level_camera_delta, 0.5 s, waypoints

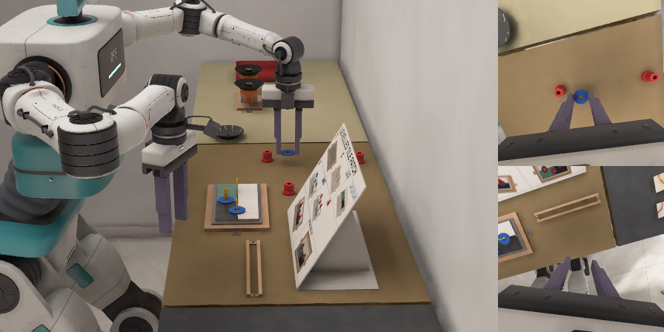R -153 711 1433, 0 100 0, -41 0 -91, 51. L 91 782 1977, 0 100 0, 100 0 -8, 36. Base. Camera 822, 0 39 92, 100 1 0

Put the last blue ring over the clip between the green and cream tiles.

R500500500 L398469333500492500494 B500500500
